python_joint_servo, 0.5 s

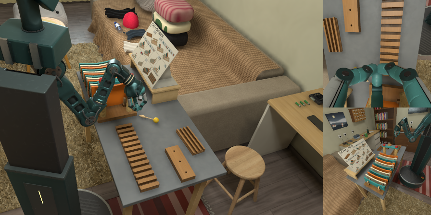R joints 47 17 137 -35 -107 -162, 265 -325 1082, -1 -22 -97, 0 97 -22, 0, tips 0 -8 152, 7 4 152, -7 4 152. Torso joints 748. Base. Camera -763 -452 2014, 75 1 -66, 11 -99 11
arm.servo_j([0.828, 0.291, 2.396, -0.608, -1.862, -2.834])
arm.gripper.move(0.000)
arm.move_thumb(0.000, -0.008, 0.152)
arm.move_index(0.007, 0.004, 0.152)
arm.move_middle(-0.007, 0.004, 0.152)
torso.move(0.748)
base.move(0.000, 0.000, 0.000)

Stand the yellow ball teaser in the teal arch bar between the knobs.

arm.servo_j([0.829, 0.300, 2.396, -0.609, -1.870, -2.840])
arm.move_thumb(0.000, -0.005, 0.150)
arm.move_index(0.003, 0.002, 0.150)
arm.move_middle(-0.002, 0.001, 0.150)
torso.move(0.696)
